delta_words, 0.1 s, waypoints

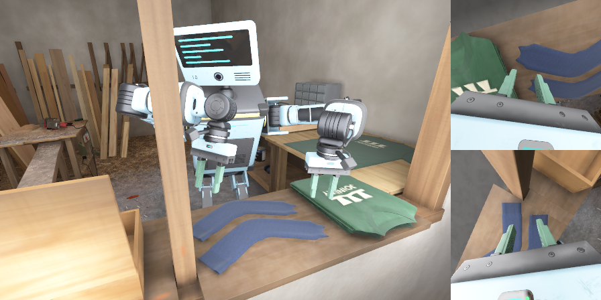R -56 287 526, -21 95 -23, -88 -8 47, 44. L 275 348 573, -4 100 1, -99 -4 12, 39. Base. Camera 477, -1 34 94, 100 3 0

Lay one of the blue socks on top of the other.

R right 15 down 19 near 21 tipnear 2 cw 4 tipleft 1 L right 8 down 22 near 8 tipnear 1 ccw 3 B500500500
